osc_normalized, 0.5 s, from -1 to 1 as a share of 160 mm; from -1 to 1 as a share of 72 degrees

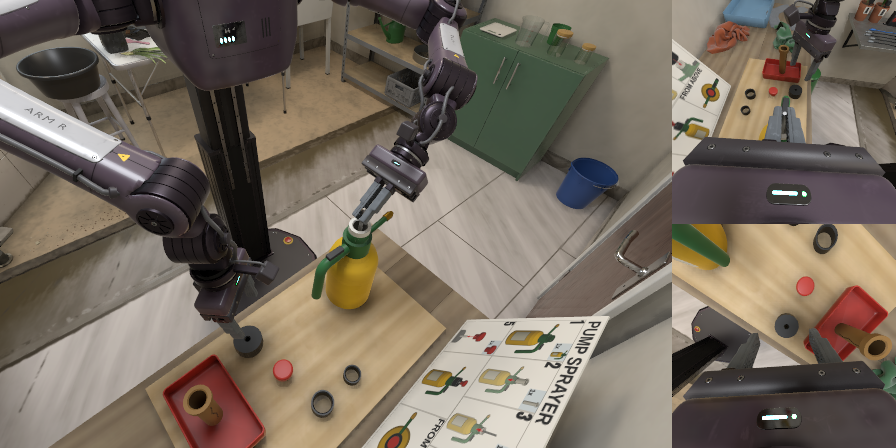R 509 -250 160, 13 12 -98, 70 -71 1, 72. L 531 -3 286, 11 -82 -57, -99 -13 0, 7. Base. Camera 801 -316 729, -48 44 -76, 62 78 7

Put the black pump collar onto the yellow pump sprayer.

[-0.006, -0.045, -0.497, -0.083, 0.091, 0.033, -0.30, -0.001, 0.001, -0.049, 0.000, 0.000, 0.000, 1.00, 0.000, 0.000, 0.000]
